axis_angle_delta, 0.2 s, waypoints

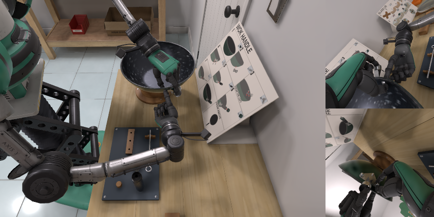R 488 -154 133, 10 90 43, 8 42 -90, 0, tips 11 37 125, 18 55 125, 7 45 69, -10 42 61, -22 41 56. L 499 -153 154, 14 -24 -96, -50 82 -28, 31, tips 15 -15 124, 15 -78 125, 6 -45 63, -10 -43 56, -22 -42 51. Base. Camera 341 -604 646, 17 60 -78, 96 -29 -1

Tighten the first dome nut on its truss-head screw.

right position: 0.0 0.0 0.0; thumb: 0.6 0.7 -0.3; index: -0.1 -0.5 -0.2; middle: 0.0 0.0 -0.1; ring: 0.0 0.0 0.1; little: 0.1 0.0 -0.1
left position: 0.0 0.0 -0.1; rotation: -0.92 -0.24 0.30 0.3; gripper: 1.6; thumb: 0.2 -1.7 -0.3; index: 0.1 1.7 -0.3; middle: 0.0 0.0 0.0; ring: 0.0 0.0 0.0; little: 0.0 0.0 0.0
base: 0.0 0.0 0.0
